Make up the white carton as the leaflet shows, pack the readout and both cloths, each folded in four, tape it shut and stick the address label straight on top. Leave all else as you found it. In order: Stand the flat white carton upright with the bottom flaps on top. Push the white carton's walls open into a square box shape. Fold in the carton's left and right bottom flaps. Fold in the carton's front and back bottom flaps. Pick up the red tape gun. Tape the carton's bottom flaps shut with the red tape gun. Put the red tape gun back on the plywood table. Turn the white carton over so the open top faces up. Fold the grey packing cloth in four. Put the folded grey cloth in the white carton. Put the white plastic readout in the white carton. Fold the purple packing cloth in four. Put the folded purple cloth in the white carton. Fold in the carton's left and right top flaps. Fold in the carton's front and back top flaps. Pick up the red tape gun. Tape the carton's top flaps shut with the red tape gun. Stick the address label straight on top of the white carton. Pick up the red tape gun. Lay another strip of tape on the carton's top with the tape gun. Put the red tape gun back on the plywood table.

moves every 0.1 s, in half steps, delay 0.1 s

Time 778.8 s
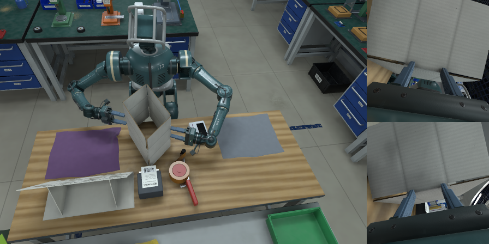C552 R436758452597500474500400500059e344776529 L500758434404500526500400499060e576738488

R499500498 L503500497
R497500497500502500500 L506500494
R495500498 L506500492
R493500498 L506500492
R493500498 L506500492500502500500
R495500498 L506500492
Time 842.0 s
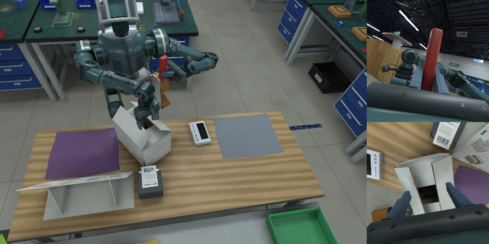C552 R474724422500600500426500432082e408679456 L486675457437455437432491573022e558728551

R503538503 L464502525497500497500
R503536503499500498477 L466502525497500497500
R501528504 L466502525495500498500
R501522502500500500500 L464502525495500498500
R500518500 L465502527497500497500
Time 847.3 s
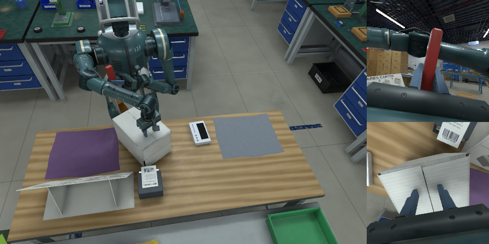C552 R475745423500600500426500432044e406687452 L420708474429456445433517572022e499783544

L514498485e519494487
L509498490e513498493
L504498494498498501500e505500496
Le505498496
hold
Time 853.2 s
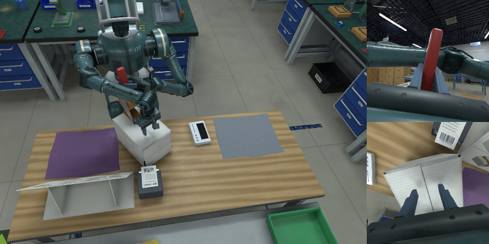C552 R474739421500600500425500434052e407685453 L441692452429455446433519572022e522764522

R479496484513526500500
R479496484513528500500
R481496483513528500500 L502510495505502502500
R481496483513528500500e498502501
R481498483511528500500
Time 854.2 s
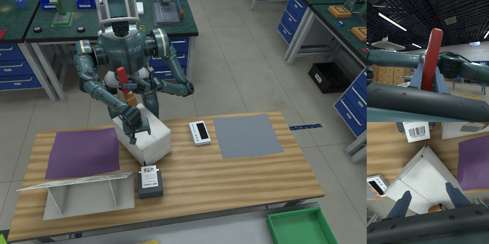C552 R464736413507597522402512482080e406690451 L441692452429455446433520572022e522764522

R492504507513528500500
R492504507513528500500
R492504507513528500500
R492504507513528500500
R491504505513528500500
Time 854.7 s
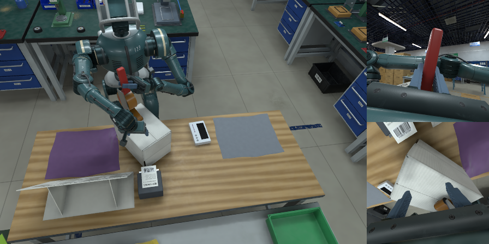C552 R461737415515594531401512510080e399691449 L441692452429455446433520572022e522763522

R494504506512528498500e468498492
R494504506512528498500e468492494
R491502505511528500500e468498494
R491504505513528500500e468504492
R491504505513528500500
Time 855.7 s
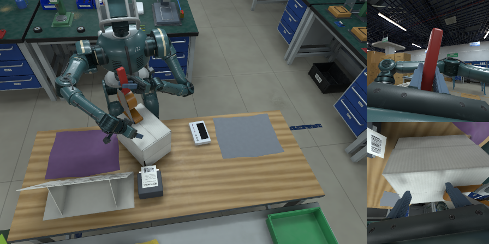C552 R457738418536585539422504562080e381692445 L441692452429455447433520572022e522764522

R493504505511526500500
R494512502506516500500
R498522501
R500528500
R501524497
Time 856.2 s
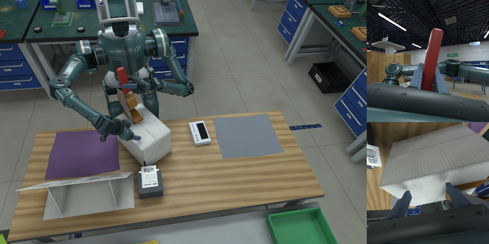C552 R456742419542582539432500574080e374694445 L441692452429455446433520572022e522764522

R499514498
hold
hold
L520502474512500509500
R500506500 L541496454520500514500
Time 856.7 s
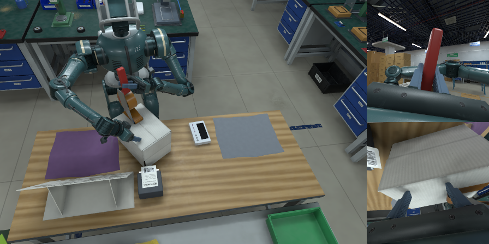C552 R456743419543582538432501574080e373695444 L441692451429455446433519572022e523763522

L548496445521500518500
L547498445521500516500
L548500443521500516500e513484493
L550502442521500516500e514484493
L548504445519500517500e513486493
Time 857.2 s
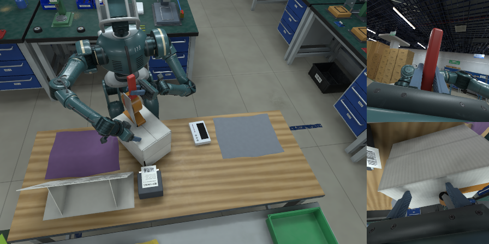C552 R456743419543582538432501574080e373695444 L454689438436454439433496574022e525760520

L548506445518498515500
L550506442518498515500
L548508445518500515500
L548510445518500515500
L547510445518498515500
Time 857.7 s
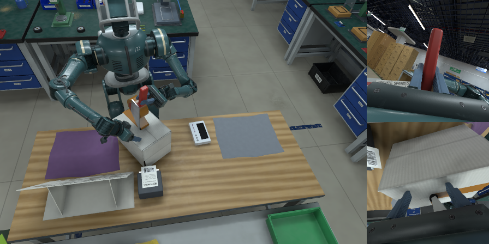C552 R456743419543582538432501574079e373695444 L467689424442455432435474572022e526756517

L547512445517498513500
L547514447515500514500
L546514450515500514500
L546516450515498514500
L545516448517498513500
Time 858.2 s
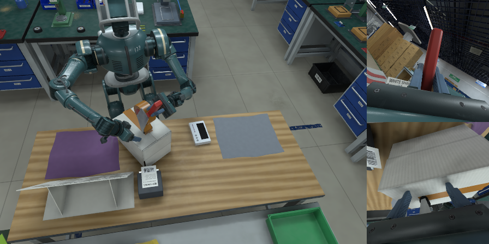C552 R456743419543582538432501574079e373695444 L479691410449459425441454566022e525754513

L546518450515498514500
L543520453515500514500
L543522453515500514500
L543522453515500512500
L543524453515498514500
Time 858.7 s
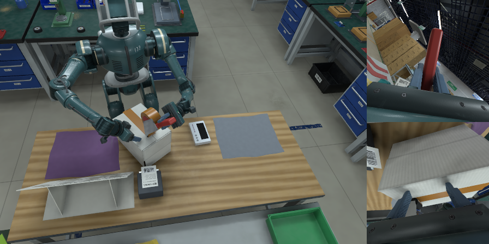C552 R456743419543582538432501574080e373695444 L491696397454465418449435557022e523751509

L539524454515498514500
L539526454515500514500
L540526456515500512500
L537526460515500512500
L524516477509498507500
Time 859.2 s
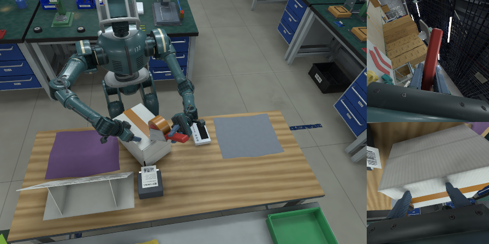C552 R456743419543582538432501574079e373695444 L503703384458472413459421545022e520745503

L506504494
hold
hold
R500510500 L500504500
R500512500 L501510497
L506510492
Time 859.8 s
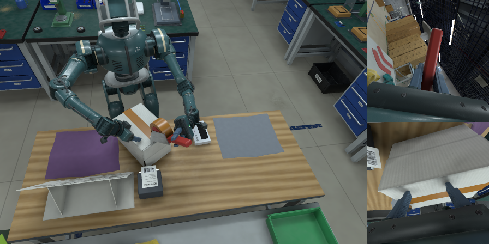C552 R456743419543582538432501574079e373695444 L505705383460473412461419543022e520744502

L512508485
L514506485
L512508485
L511512488
L507518491
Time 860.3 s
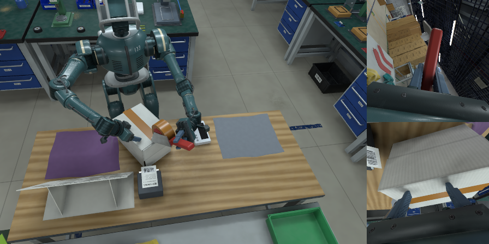C552 R456743419543582538432502574079e373695444 L507706380460474412462417542022e518741499

L502522495
L499526498
L497530499
L498532501
L498530501
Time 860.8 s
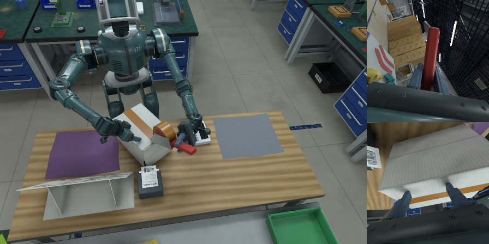C552 R456743419543582538432502574079e373695444 L508710378460474412463417541024e516741498

L498528501
L498520501
L498512501
hold
hold
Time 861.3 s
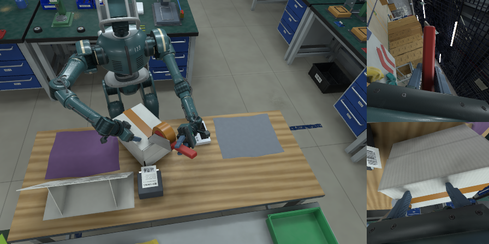C552 R456743419543582538432502574079e373696444 L509714378460474412464416541026e515743499

L495498504
L494486506
L494480506
L496478506
L497480503
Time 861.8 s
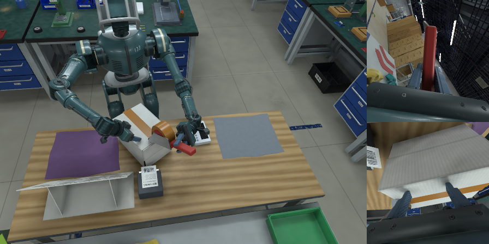C552 R456743419543582538432502574079e373696444 L507711379460474412461418542025e516743499

L502482499
L501486497
L501488497
hold
hold
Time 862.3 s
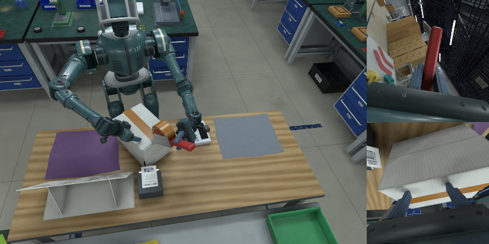C552 R456743419543582538432502574079e373695444 L507706379460474412461418542022e517741499

hold
hold
L502506495
L506510492
L506514492
L502516495
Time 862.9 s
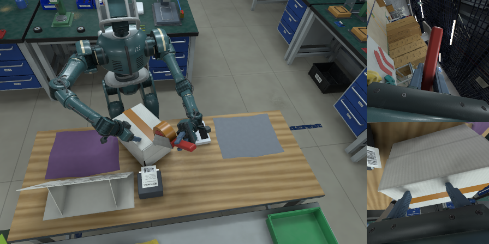C552 R456743419543582538432502574079e373695444 L508707378460474412460419543022e517740498

L497524499
L494526502
L494518502
hold
L494514500
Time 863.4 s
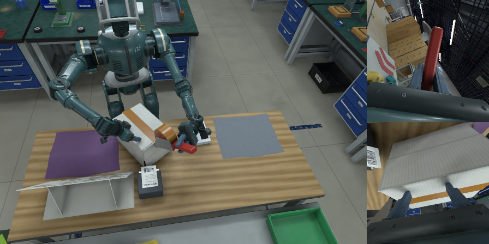C552 R456743419543582538432501574079e373695444 L509710378460473412460419543022e516741498

hold
hold
L494518500
L494526500
L494532500
L491534499
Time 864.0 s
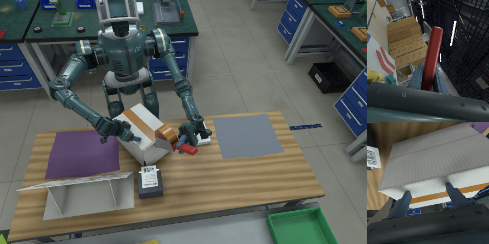C552 R456743419543582538432501574079e373695444 L510711378461474412461418542022e516740498

L490532501
hold
hold
L488520502
L491512499
L497506497
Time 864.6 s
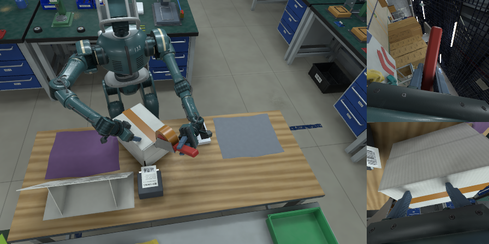C552 R456743419543582538432502574079e373695444 L511712377461474412462417541022e515740497

L501500496
R499512498 L501498497
hold
hold
hold
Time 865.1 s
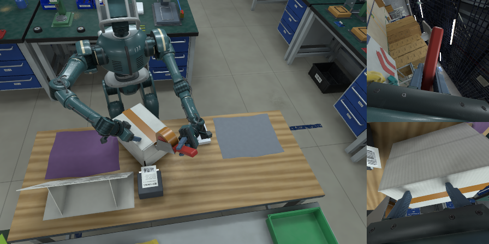C552 R456743419543582538432501573079e373696444 L510713376459473413459420544022e514739496

L499500503
L494500506
L492504507
L490504508
L496508506
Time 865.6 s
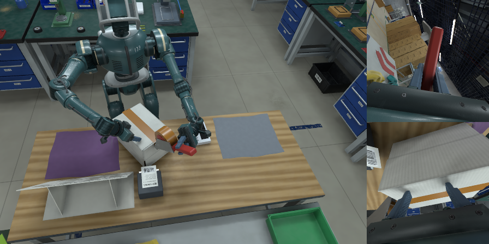C552 R456743419543582538432501573079e373696444 L509713378459473413460420544022e515741498

L498512501
L497514499
L499514496
L499510496
hold
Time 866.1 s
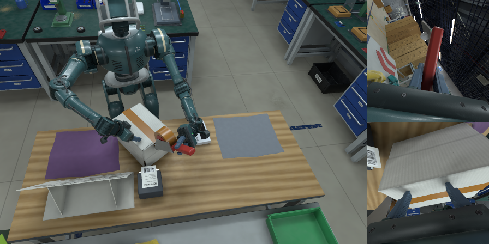C552 R456743419543582538432501573079e373696444 L508715379459472413459421545022e514743499

hold
L499512498
L501520497
L501524496
L501522496506500504500
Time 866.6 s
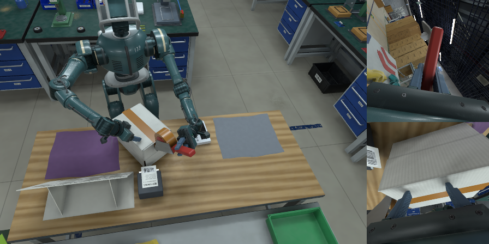C552 R456743419543582538432501573079e373696444 L509717378459472413459420544022e514744499

L501522496506500504500
L501520496
L501522496505500507500
L501522496
L501522496
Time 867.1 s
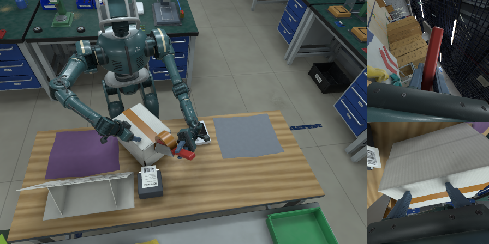C552 R456743419543582538432501573079e373696444 L509723378460473413460419543022e512745498

L501520496506500504500
L499512498
L499506498
hold
hold
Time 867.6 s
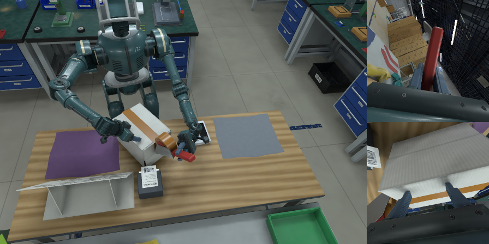C552 R456743419543582538432501573079e373696444 L509726378460473412460419543022e512745498

L491492505497502499500
L484482514494502494500
L481480517491500493500
L481482517491502493500
L481480517491502493500
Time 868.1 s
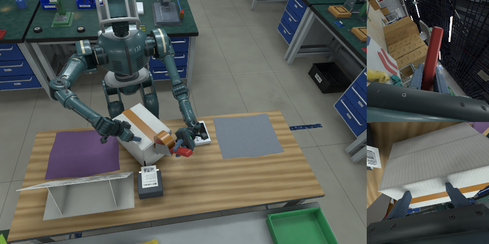C552 R456743419543582538432501573079e373696444 L506722381458469415455426549022e512748500

L481480519491500493500
L484486516494500494500
L487492511497502497500
L485494512497502499500
L483496512497502499500
